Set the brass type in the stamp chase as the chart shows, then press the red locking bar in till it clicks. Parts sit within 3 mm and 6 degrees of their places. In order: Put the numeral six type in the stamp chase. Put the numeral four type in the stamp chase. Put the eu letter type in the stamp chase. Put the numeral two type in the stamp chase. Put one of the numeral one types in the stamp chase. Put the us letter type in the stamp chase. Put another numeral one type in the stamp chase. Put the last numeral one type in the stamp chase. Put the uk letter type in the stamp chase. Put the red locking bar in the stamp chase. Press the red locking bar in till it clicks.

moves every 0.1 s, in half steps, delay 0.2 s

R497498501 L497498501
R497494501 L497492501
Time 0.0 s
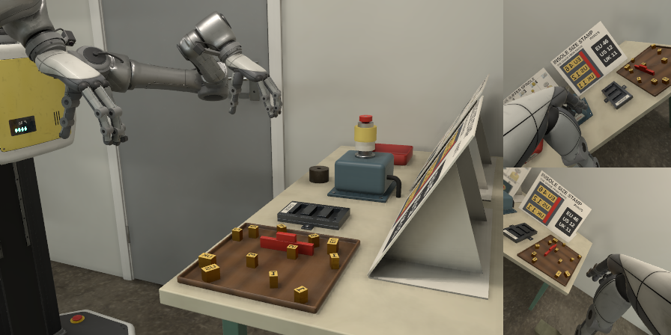C517 R428545461500600500588500453104t509490633i525612635m507613635r489613631e347525416 L497556565500600500412500547103t509510633i525388635m506387635r489387631e465547655

R497482501e502484501 L499480502e502484496
R497464501e502470501 L499464502e502468496
R497452501e504460500 L497452501e503458495
R497454501e504460500 L497454501e503460495
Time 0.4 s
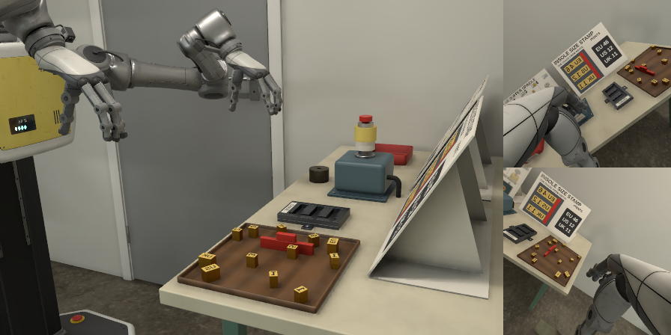C517 R428542461500600500588500453104t509490633i525612635m507613635r489613631e347524416 L497553565500600500412500547103t509510633i525388635m506387635r489387631e465545655

R499460502e504464502 L497460501e502464496
R499466502e502470501 L497468501e501470498
R497468501e502472501 L497468501e500472496
R497462501e502466501 L497462501e500466496
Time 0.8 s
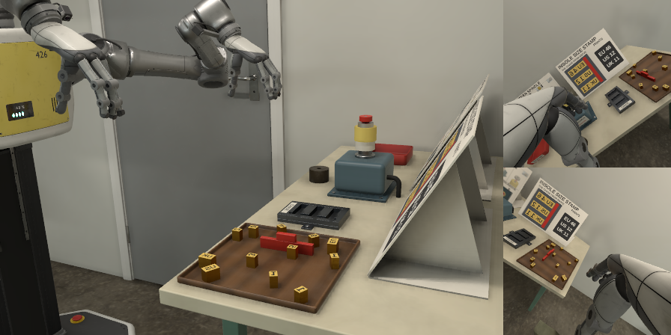C517 R428533461500600500588500453104t509490633i525612635m507613635r489613631e348515416 L497543565500600500412500547103t509510633i525388635m506387635r489387631e466536655

R497460501e502462501 L497460501e499460497
R497470501e500468500 L497472501e497468501
L499486502
hold
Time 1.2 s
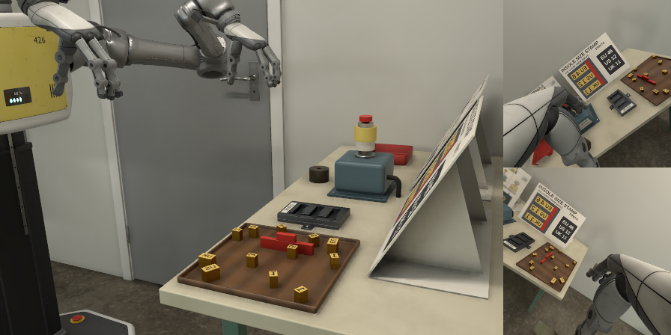C517 R428525461500600500588500453104t509490633i525612635m507613635r489613631e348507416 L497536565500600500412500547103t509510633i525388635m506387635r489387631e465528655

hold
hold
hold
hold
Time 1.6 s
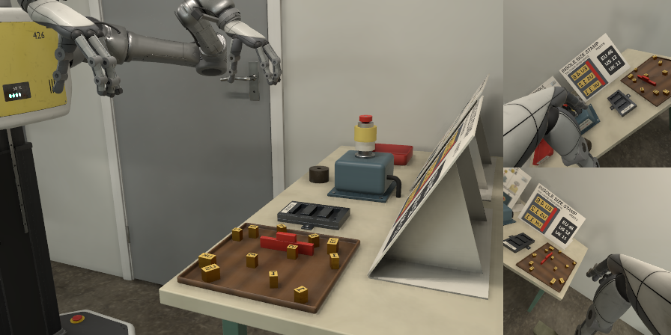C517 R428525461500600500588500453104t509490633i525612635m507613635r489613631e347505416 L497535565500600500412500547103t509510633i525388635m506387635r489387631e465526656

L497498501 B504502500
B512506500
B520510500
B527513500
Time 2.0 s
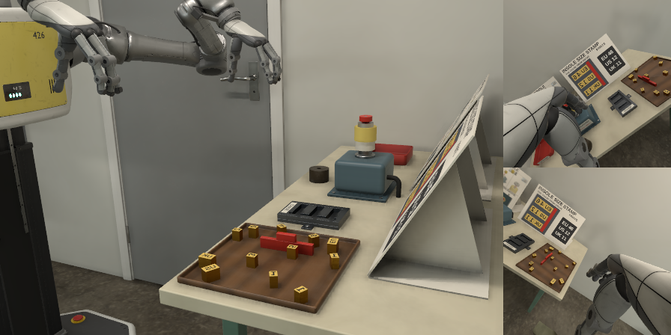C517 R429524461500600500588500453104t509490633i525612635m507613635r489613631e348505416 L498535565500600500412500547103t509510633i525388635m506387635r489387631e466526656

B534517500
L499498502 B540520500
B545523500
B549525500
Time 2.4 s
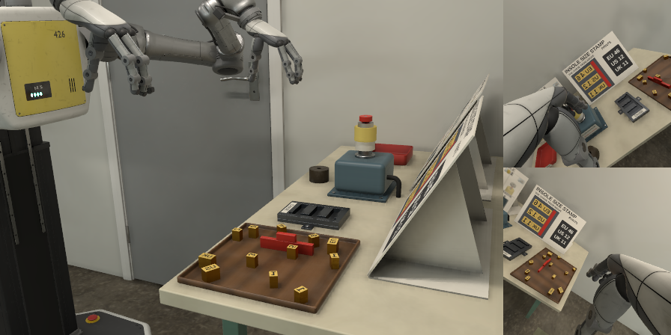C517 R444525460500600500588500453104t509490633i525612635m507613635r489613631e361505416 L513535564500600500412500547103t509510633i525388635m506387635r489387631e479526655

B552526500
B554526500
B553526500
B551525500
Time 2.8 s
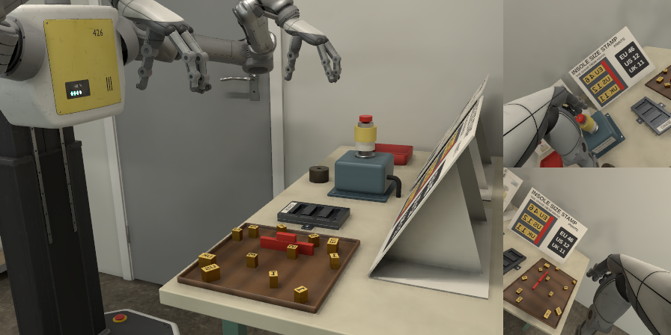C517 R469524460500600500588500453104t509490633i525612635m507613635r489613631e385505415 L538535564500600500412500547103t509510633i525388635m506387635r489387631e502526654

B549524500
B546523500
B540520500
B533516500
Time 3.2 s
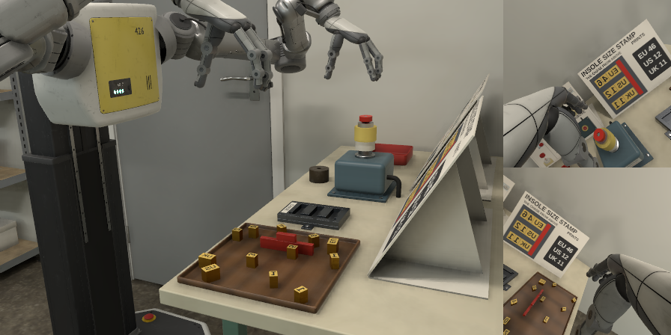C517 R496524459500600500588500453104t509490633i525612635m507613635r489613631e415505414 L565535563500600500412500547103t509510633i525388635m506387635r489387631e533526653

B527513500
B519510500
B511506500
hold
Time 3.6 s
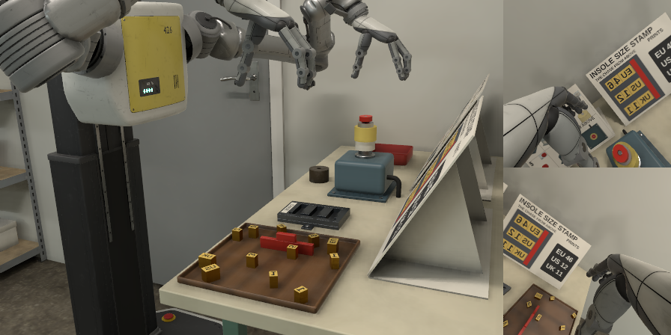C517 R509524458500600500588500453104t509490633i525612635m507613635r489613631e427504414 L578535562499600500412500547103t509510633i525388635m506387635r489387631e545526653

hold
hold
hold
hold
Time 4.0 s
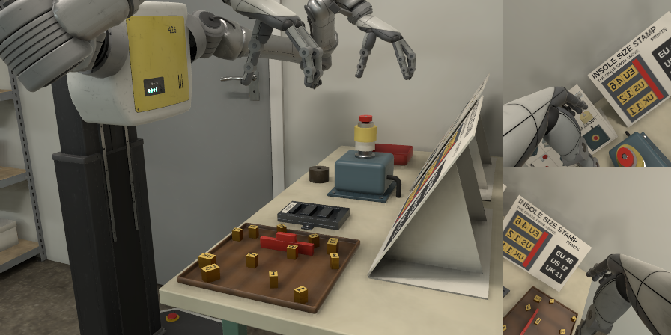C517 R511524459500600500588500453104t509490633i525612635m507613635r489613631e430504414 L580535563500600500412500547103t509510633i525388635m506387635r489387631e548526653

hold
hold
hold
hold
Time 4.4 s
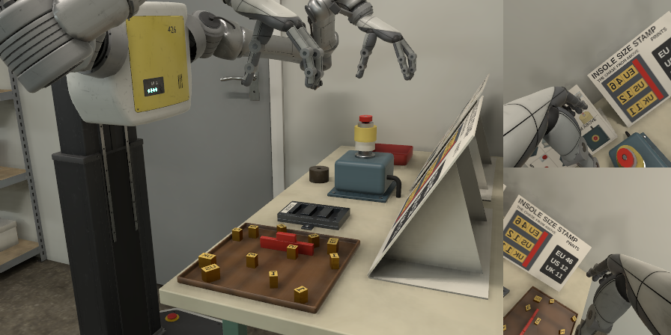C517 R511525458500600500588500453104t509490633i525612635m507613635r489613631e430505414 L580535562500600500412500547103t509510633i525388635m506387635r489387631e548526653

Ri498500500m499486499r500495501
Ri495500500m498458489r499471498
Ri493500500m500441463r499437474
Ri494500499m501455449r500440447
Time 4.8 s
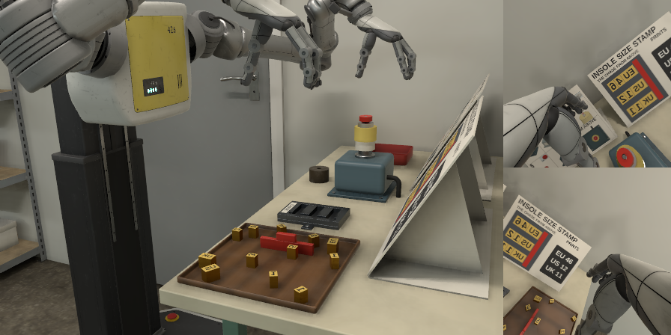C517 R511524458500600500588500453096t509490633i522612635m505592633r488602632e430505414 L580535562500600500412500547103t509510633i525388635m506387635r489387631e548526653

Rm502480461r506468450
hold
Rm500499495r500498491
Rr500500494
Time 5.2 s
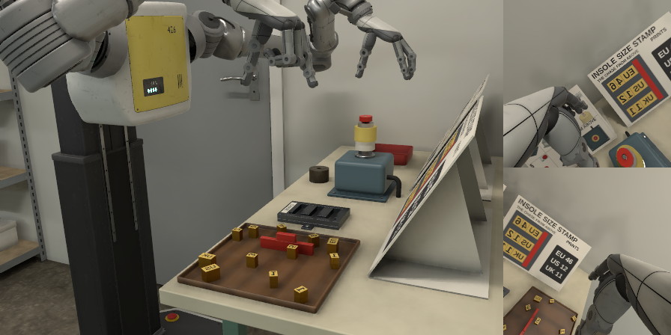C517 R511524458500600500588500453072t509490633i517608636m506547583r489543579e430505414 L580535562500600500412500547103t509510633i525388635m506387635r489387631e548526653

Rt501505501i499500500
R499500502500504500500t501508501i499497500
R502504505500514500500t502510501i500494500
R506512510500528500500t502510500i501491500e526474507
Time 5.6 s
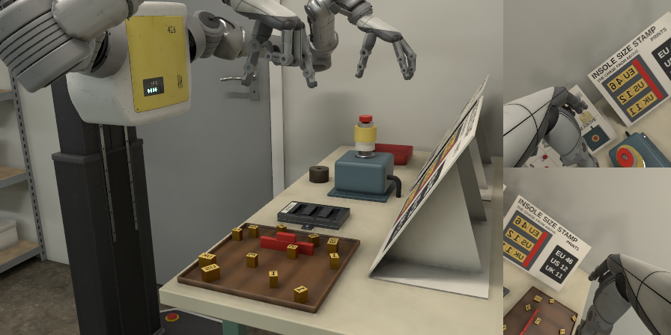C517 R511524458500600500588500452068t509493634i516607636m506547580r489543572e430505414 L580535562500600500412500547103t509510633i525388635m506387635r489387631e548526653

R509520516500544500500t501509500i500491500e535452510
R510530519498556499500t502509500i500491500e556448522
R514542521498564499500t502509500i500491500e572452530
R515554522500568500500t502509500i500491500e582462538
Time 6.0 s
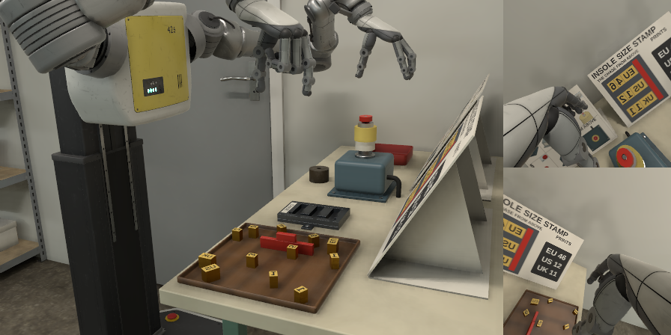C517 R513528461500600501573500431050t511506634i516596636m506547580r489543572e435499415 L580535562500600500412500547103t509510633i525388635m506387635r489387631e548526653

R515562522500568500500t502509500i500491500e583474541
R515568519500568500500t502509500i500490499e581486544
R515572519500568500500t501508500i500490499e579492548
R514574521500568500500t501507500i500494500e575494550
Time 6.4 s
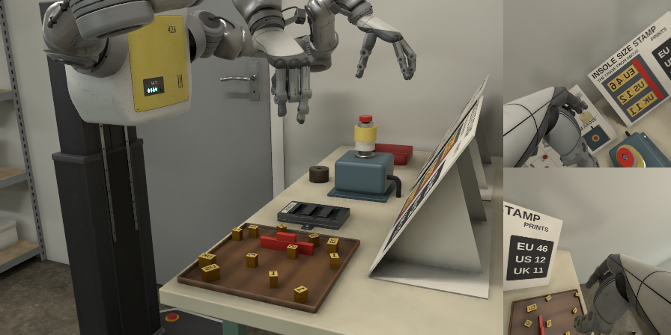C517 R517541465500600500529500404032t513517634i516584636m506547580r489543572e451491422 L580535562500600500412500547103t509510633i525388635m506387635r489387631e548526653

R514572521500568500500t501508500i500496500e571498553
R514572521500568500500t501503500i500495500e565504552
R513574518500568500500t501504500e559508550
R515574519500568500500t500506499i500493499m500500499r500501499e555512550
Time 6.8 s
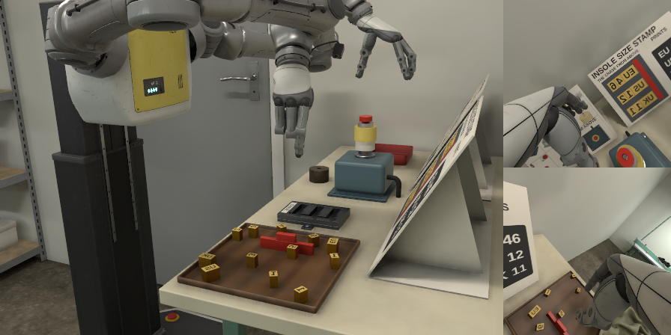C517 R520558470500600500477500403019t515527634i517576636m506547580r489543572e468489433 L580535562500600500412500547103t509510633i525388635m506387635r489387631e548526653

R515572519500568500500t500500499i499499500m500501500r500501500e550516550
R513572518501568498500t500499500m500500501e545520547
R511570517501562498500m500500501e534542534
R510568515501552498500t500500501e522560521
